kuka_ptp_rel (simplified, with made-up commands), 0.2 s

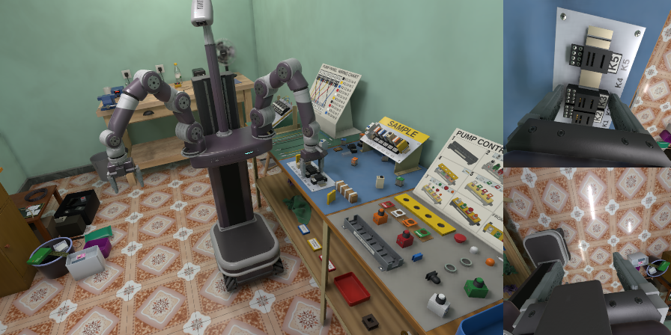R joints 60 10 22 103 0 45 -60, 241 -497 141, 0 0 -100, 0 -100 0, 94. L joints 28 15 32 116 1 15 150, 328 327 23, 3 1 -100, -1 -100 -1, 83. Torso joints 636. Base. Camera 1386 -256 776, -83 22 -51, 31 94 -10

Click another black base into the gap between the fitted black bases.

L: PTP_REL {A1 0.16, A2 -2.08, A3 -1.35, A4 0.87, A5 -0.17, A6 2.59, A7 -0.46}
